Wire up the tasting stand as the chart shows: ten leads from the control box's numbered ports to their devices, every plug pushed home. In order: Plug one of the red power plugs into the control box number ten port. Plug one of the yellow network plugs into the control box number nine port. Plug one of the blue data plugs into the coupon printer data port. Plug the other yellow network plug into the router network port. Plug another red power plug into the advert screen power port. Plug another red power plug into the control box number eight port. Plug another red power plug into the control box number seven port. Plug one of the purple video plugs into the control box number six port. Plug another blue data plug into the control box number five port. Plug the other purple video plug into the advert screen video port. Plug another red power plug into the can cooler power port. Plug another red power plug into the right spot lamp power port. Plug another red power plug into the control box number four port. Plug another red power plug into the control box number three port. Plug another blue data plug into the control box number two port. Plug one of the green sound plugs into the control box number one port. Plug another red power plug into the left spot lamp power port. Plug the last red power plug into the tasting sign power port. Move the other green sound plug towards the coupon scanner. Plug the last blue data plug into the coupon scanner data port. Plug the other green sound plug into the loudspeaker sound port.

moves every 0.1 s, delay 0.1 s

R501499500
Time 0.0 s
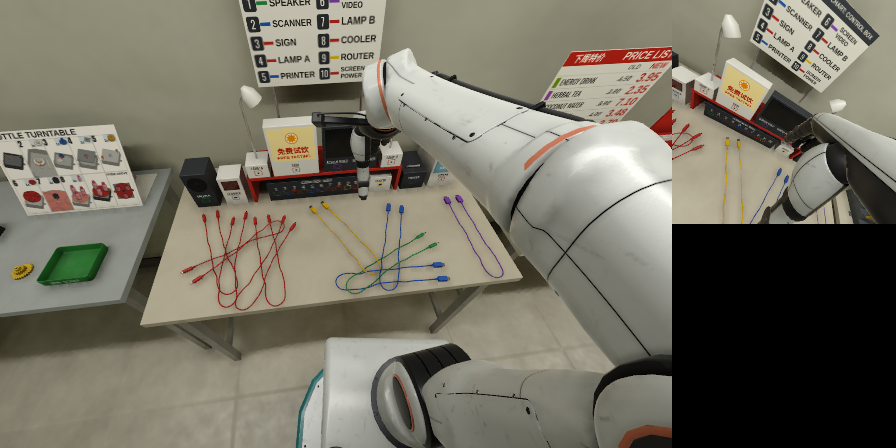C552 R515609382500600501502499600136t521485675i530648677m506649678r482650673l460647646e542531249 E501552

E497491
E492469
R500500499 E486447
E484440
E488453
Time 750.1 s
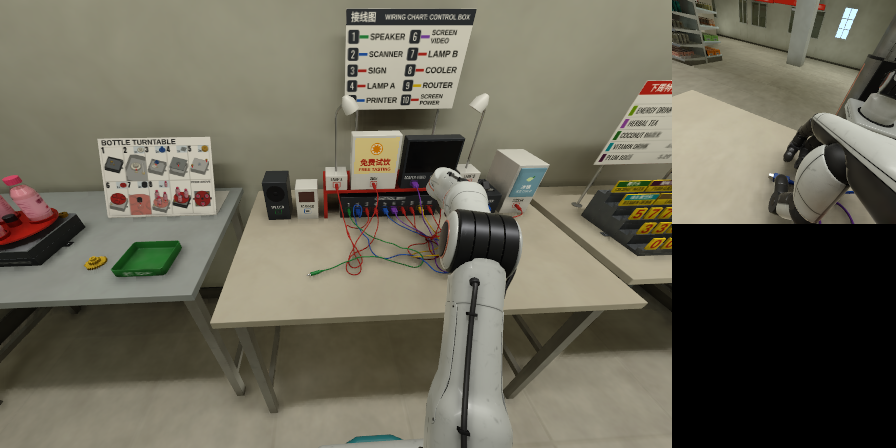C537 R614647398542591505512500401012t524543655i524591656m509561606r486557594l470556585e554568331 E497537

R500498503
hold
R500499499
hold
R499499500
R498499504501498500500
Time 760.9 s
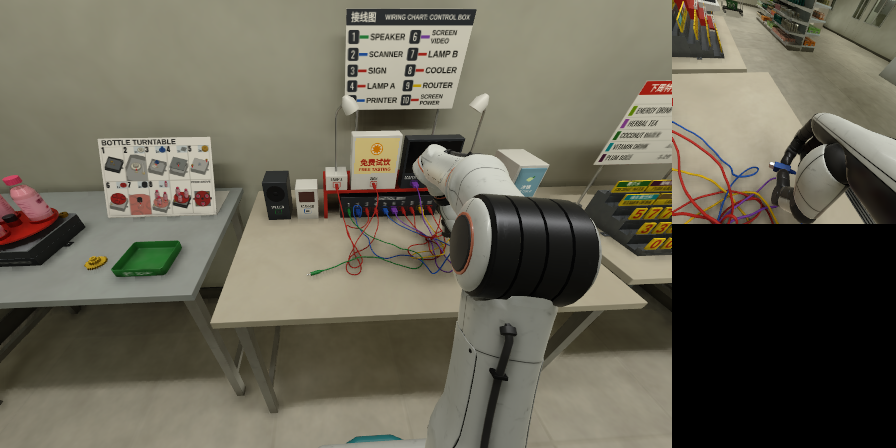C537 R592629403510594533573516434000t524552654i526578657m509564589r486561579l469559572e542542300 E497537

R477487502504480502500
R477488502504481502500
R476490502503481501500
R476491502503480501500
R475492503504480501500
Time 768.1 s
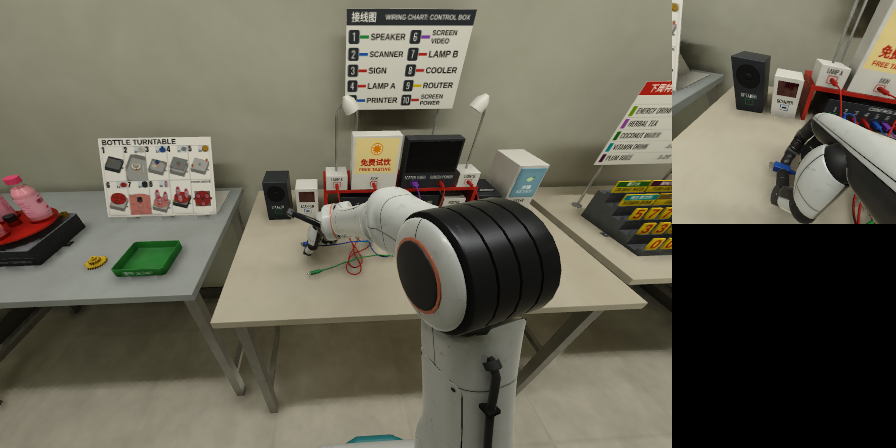C537 R476646418459591509518499598000t525551654i526578657m509564589r485561579l468560572e527540294 E497537

R496500500
R495500500
R495500500500499500500
R496500500
R496501500
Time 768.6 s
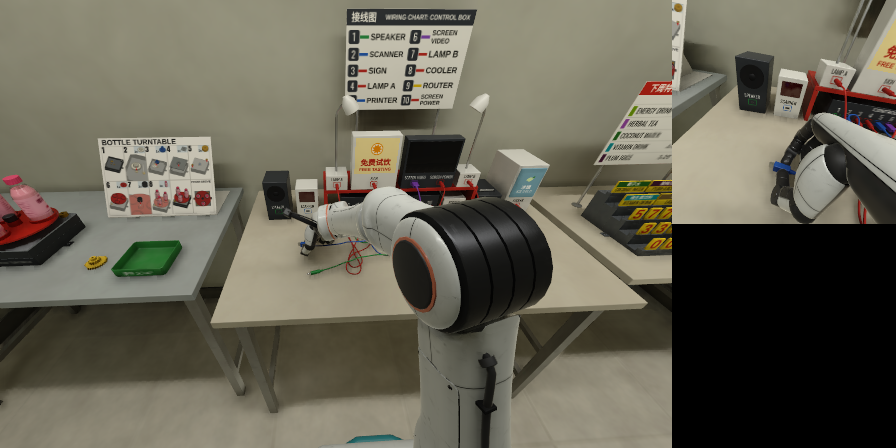C537 R473647418459591509517499598000t525551654i526578657m509564589r485561579l468560572e526540295 E497537

R495501500
R495500500
R495500500
R495500500
R495500500500499500500
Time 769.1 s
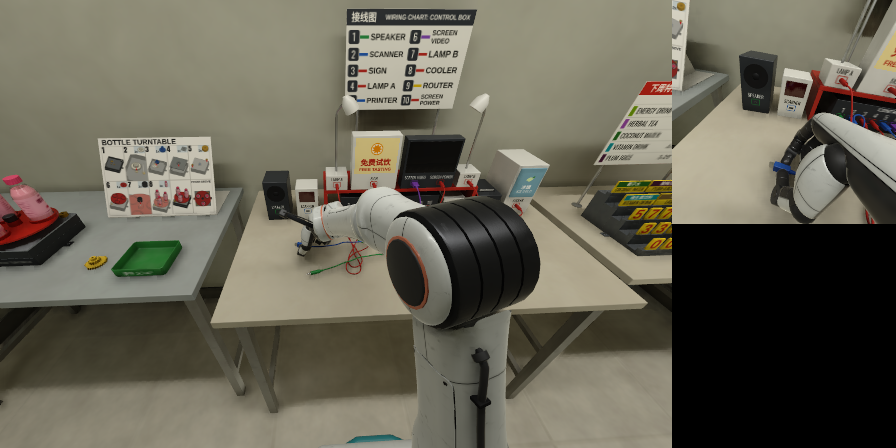C537 R470648419459591508517499598000t525551655i526578657m509564589r485561579l468560572e525541296 E497537

R495500501
R496500501
R496500500500500501500
R496500499
R495500500
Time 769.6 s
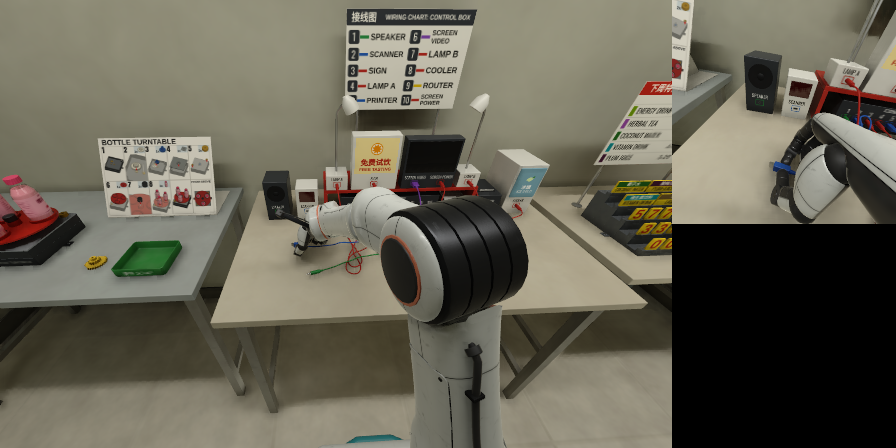C537 R467648419459591508516499599000t525551655i526578657m509564589r485561579l468560572e524542297 E497537

R495500500
R495500500500499500500
R495500500t501509496
R495500500
R495500500
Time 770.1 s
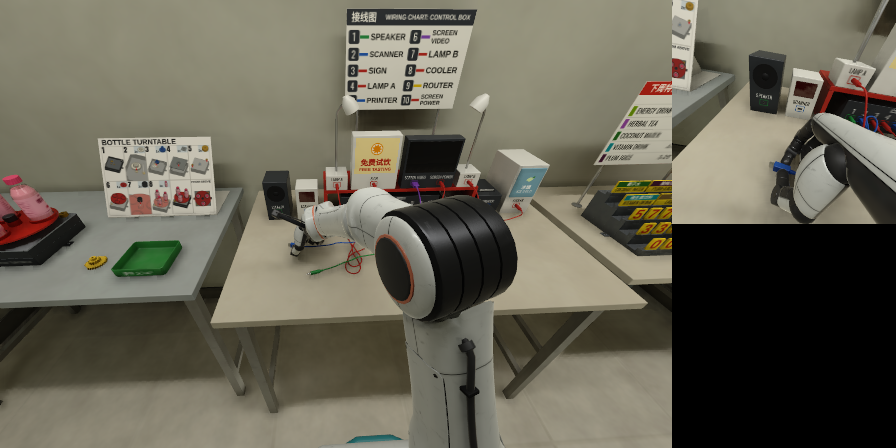C537 R464649420459591507515499599000t525551654i526578657m509564589r485561579l468560572e523543299 E497537

R495500500
R496500500
R498500500
R499499499500499500500
hold
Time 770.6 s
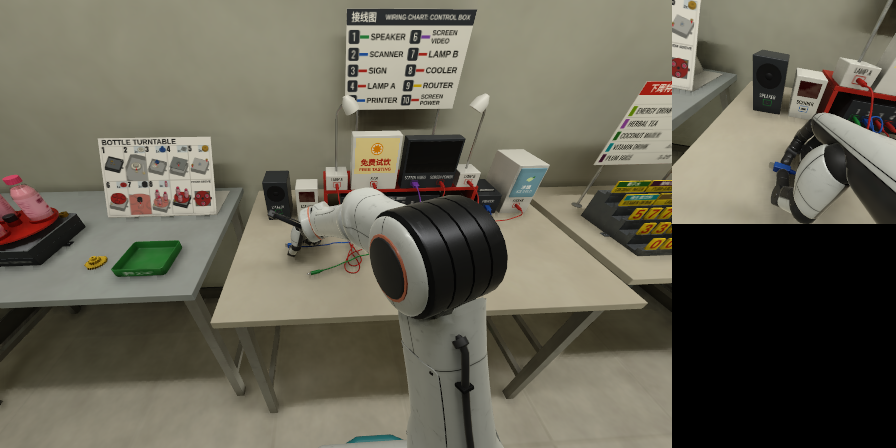C537 R462650420459591507515499599000t525552654i526578657m509564589r485561579l468560572e522543300 E497537

hold
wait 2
R500499500
R498499500
R496499500
R495499500
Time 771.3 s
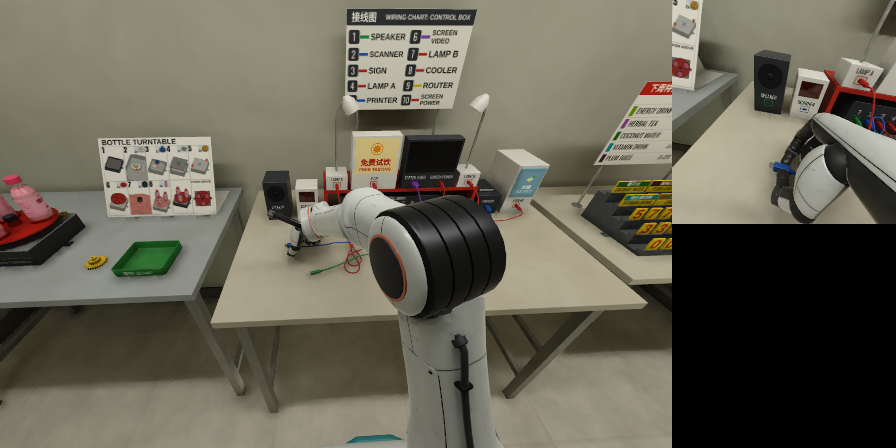C537 R461650420459591506515500599000t525552654i526578657m509564589r485561579l468560572e522543300 E497537

R495499499
R495499499500499500500
R495499500
R495499500
R495499499
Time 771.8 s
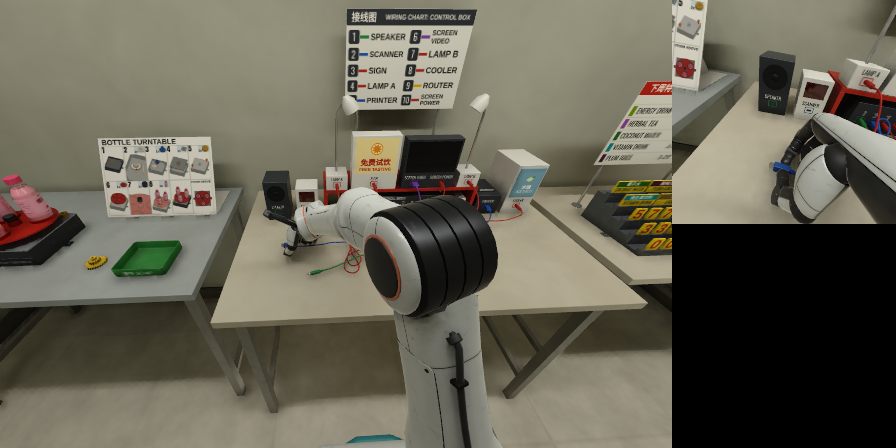C537 R458650421459591506514500599000t525552654i526578657m509564589r485561579l468560572e521544301 E497537

R495499500
R495499500500499500500
R495499500
R495498499
R495499499
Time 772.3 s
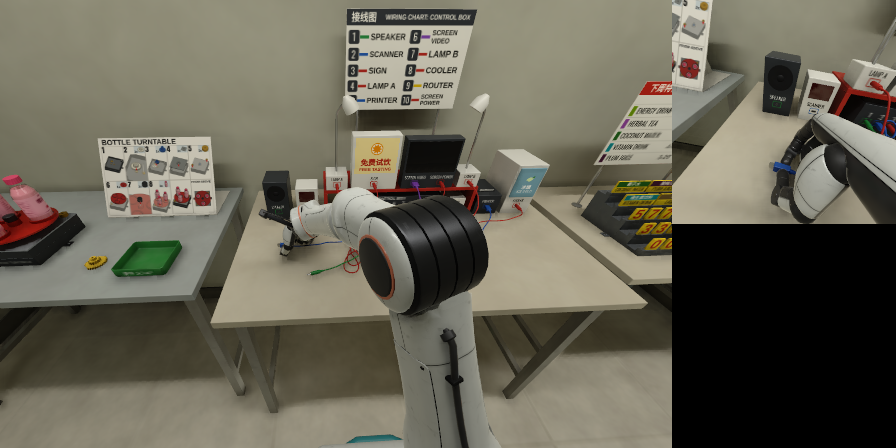C537 R455650421459591506513500599000t525552654i526578657m509564589r485561579l468560572e519545302 E497537

R495499500
R495499500501499500500
R495498500
R496499500
hold
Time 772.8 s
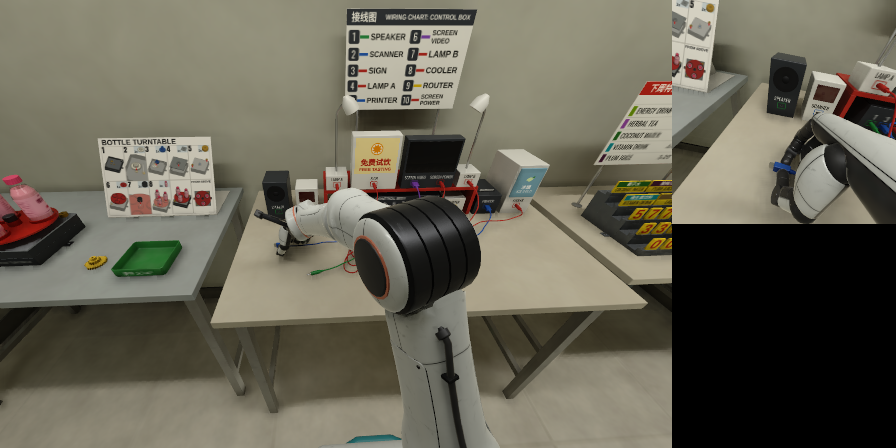C537 R452650421459591506512499599000t525552654i526578657m509564589r485561579l468560572e518545303 E497537

hold
hold
hold
hold
R506498499494500500500
R510497499488499499500
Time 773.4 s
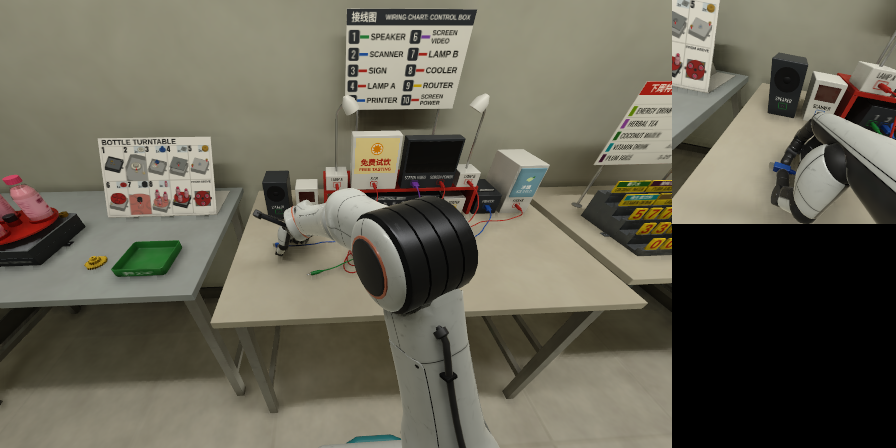C537 R452650421459591505512500599000t525552654i526578657m509564589r485561579l468560572e518546303 E497537

R511496499486499499500i502490495
R510496498486499499500t501511495i502488493
R511497499485499499500t502513494i503486492
R510498499486498499500t502515493i503485491
R510499500486498499500t502517492i503483490
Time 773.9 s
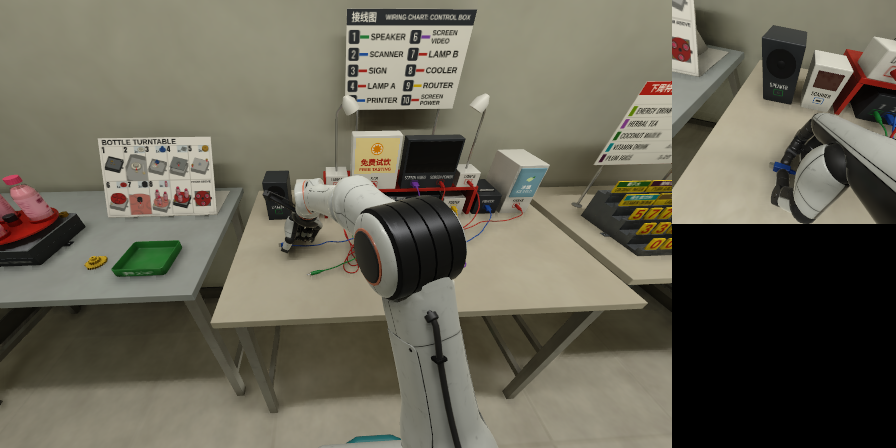C537 R457649420461590483512524596000t525552654i526578657m509564589r485561579l468560572e519549309 E497537

R510500500486499500500t503519491i504481489
R510502500486499500500
R510502499486498500500i499482488
R509502499486498500500
R509502500487499500500
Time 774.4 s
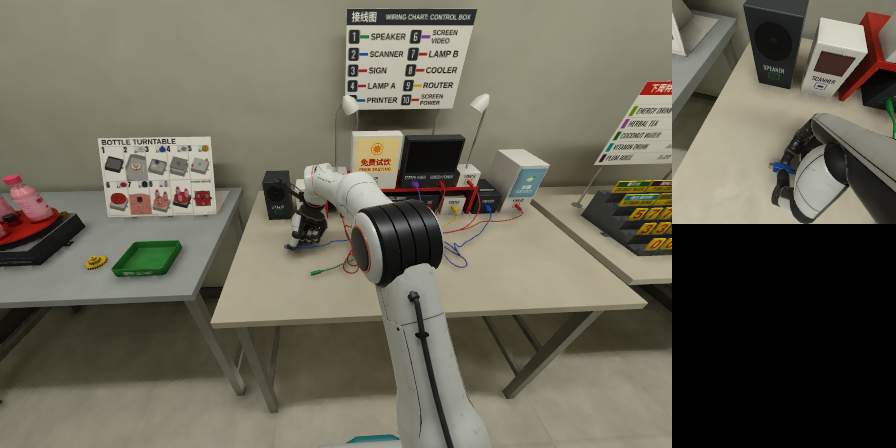C537 R462650418462583459510548587000t524552655i527578657m509564589r485561579l468560572e519557320 E497537

R506502500491499500500
hold
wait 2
R501500499t502510496i501490495
R501499499t500501500i500499500l500500501
Rt500499500i500501500l500500501
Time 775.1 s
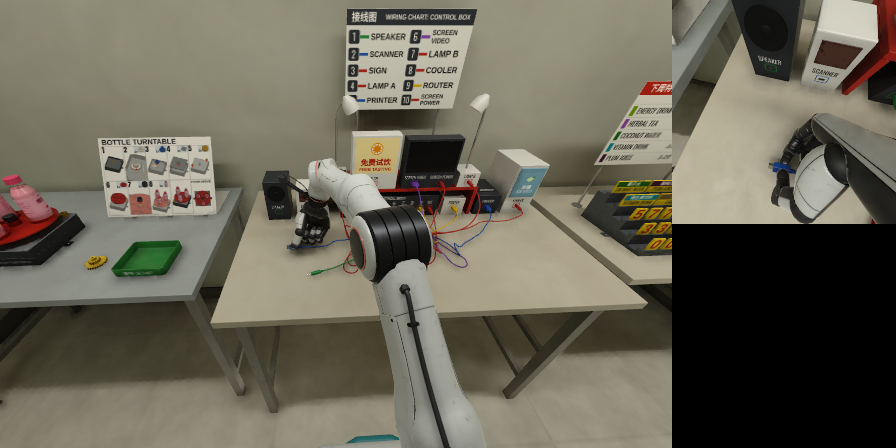C537 R464650418463577448509558581000t525552655i528578657m509564589r485561579l468560572e518563326 E497537

R501498499t500498500i500502500l501500500
Rt500498499i500502499l501500500
R501498499t500498499i500503499
Rt500492499i498511499m500498506r500498505l501497503
R501497499501500500500t500492500i497513500m500497510l501498503
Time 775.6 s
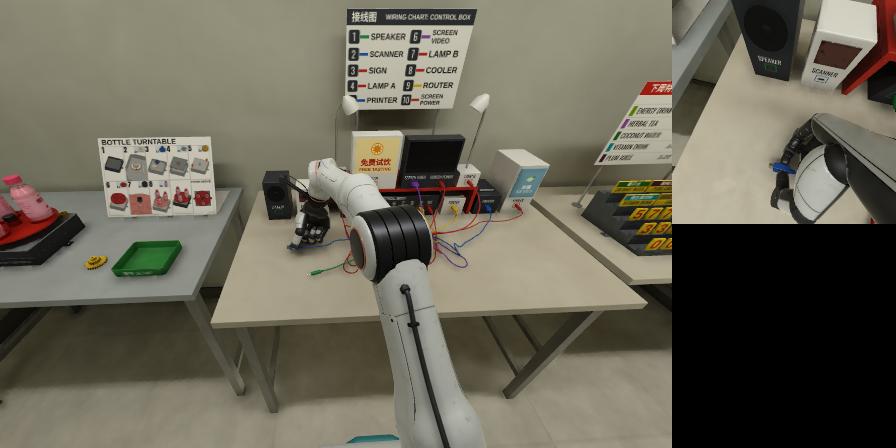C537 R464650418463577448509559581003t524548655i528580657m509564589r485561579l468560572e519563326 E497537

R501496498506501500500t500495500i496513500m500497511r501497510l501499506
R502495496511502500500t500500501i497509500m499500509r500499506l501499504
R502494495514502501500t500502500i497506500m499501506l502497505
R502493495514502501500i499499501m500501504r500500503l501497505
R502494496514502500500i500495501
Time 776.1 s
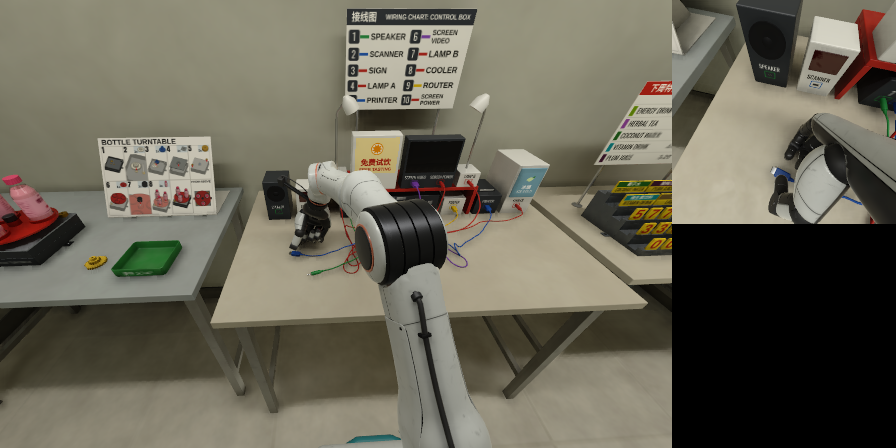C537 R464648418462583460510547588015t524542655i524596656m509562603r486558589l469556579e520555318 E497537

R502496496515502500500i501494500r500500503
R502497495514501500500m500500501r500500503l501501502
R503497495514501500500r500499502
R503498496514501501500
R502499495514501501500
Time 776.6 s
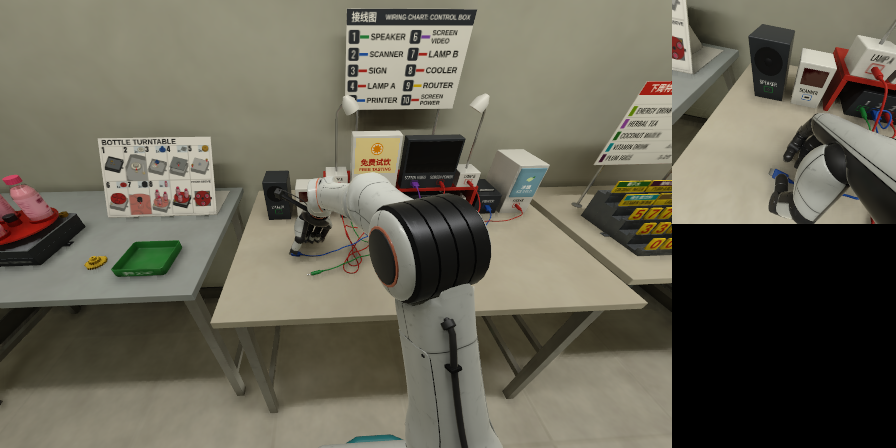C537 R465647417461590484511522597012t524544654i525591656m509562605r486558593l470555584e523545304 E497537

R502499495514501500500l500500501
R502498496513500500500
R502498497508500500500
hold
hold
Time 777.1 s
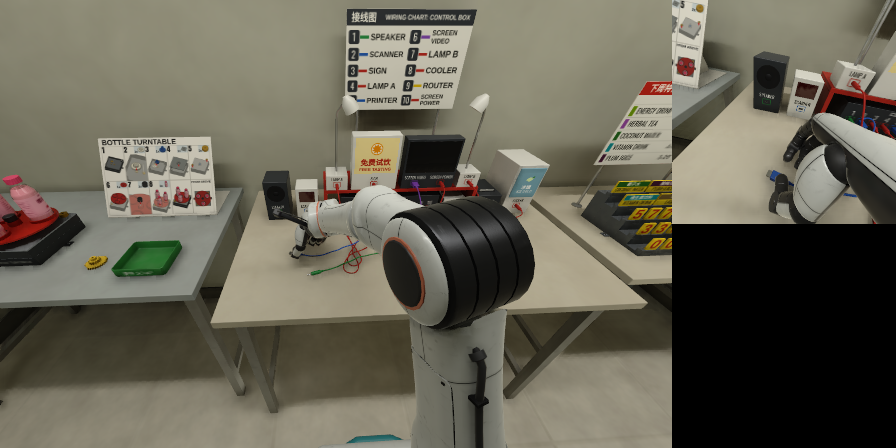C537 R466647417460591505512500599011t524544654i525591656m509562605r486557594l470555585e524541296 E497537

hold
R502502496501503504500t500499500i500501500
R504505493502506507500
R505506492502508508500
R504505493501507507500
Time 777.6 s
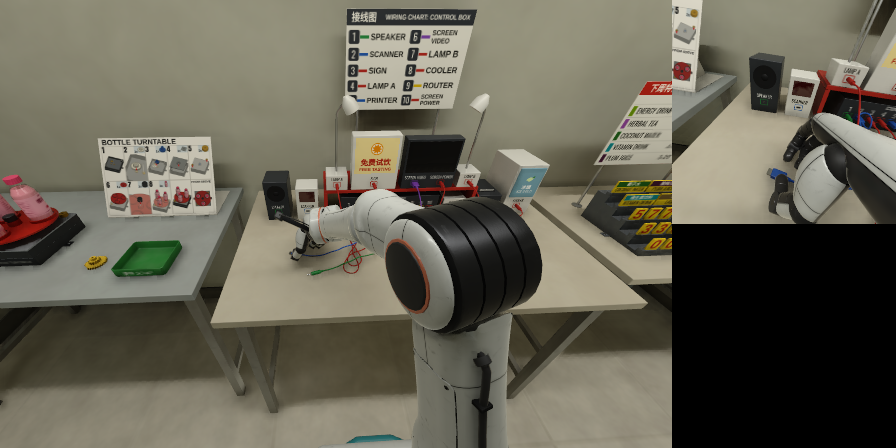C537 R466648415455589508516499599013t524543654i525591656m509562605r486557594l470555585e525541295 E497537

R502503495501504504500
R501500498
hold
hold
hold
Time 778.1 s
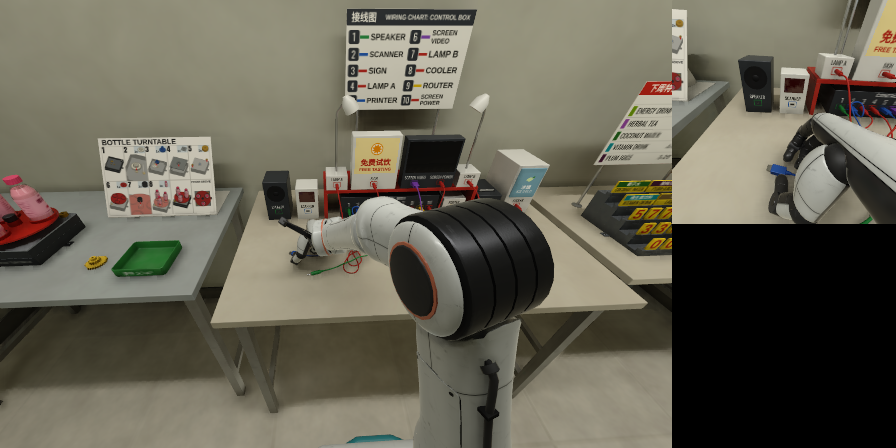C537 R466649414450586512522499597013t524543654i525592656m509562605r486557594l470555585e525540293 E497537

R501500500
R501502502499499500500
R501502503499498500500
R501501503500497500500
R501501503
R501502502500498501500
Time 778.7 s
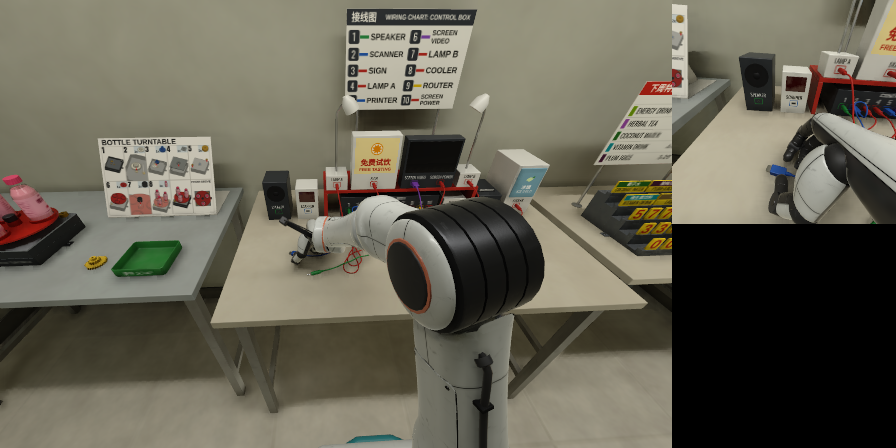C537 R466650415450586511521500598013t524543654i525592656m509562605r486557594l470555585e525541295 E497537

R501503501
R501503500
R500503499
R501503499
R501504499
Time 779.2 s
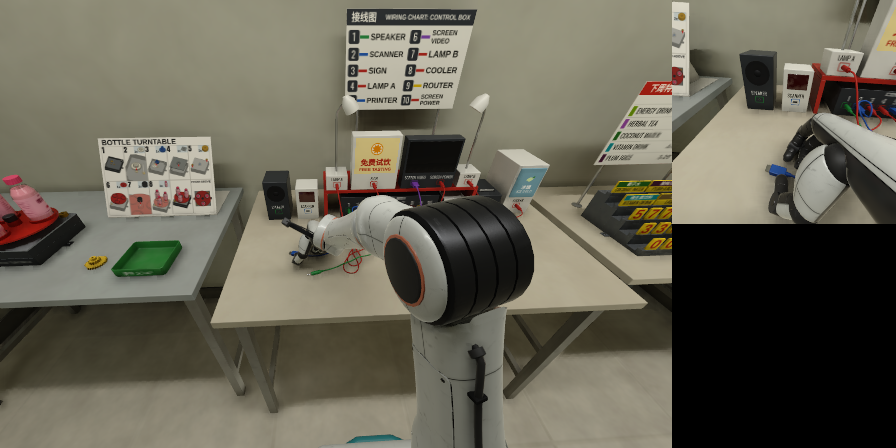C537 R466652416450586509518500598013t524543654i525592656m509562605r486557594l470555585e525542297 E497537

R501504500
R501504500
R501503499
R501499499
Ri499500501
